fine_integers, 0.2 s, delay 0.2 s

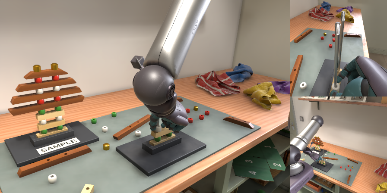R 462 108 95, 54 -7 -84, -13 -99 0, 9, tips 15 31 124, 15 65 125, 6 45 63, -10 43 56, -22 42 51. Base. Camera 29 537 394, 71 -62 -33, -64 -77 4
46242,10807,9458,29735,-2007,8774,912,1516,3071,12422,1544,6491,12532,616,4474,6275,-1003,4315,5565,-2189,4182,5109,0,0,0

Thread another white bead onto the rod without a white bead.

44368,12431,10809,29997,-852,8738,1647,1521,2473,12432,1534,6942,12541,617,4314,7230,-991,4096,6255,-2111,3875,5743,3,14,0
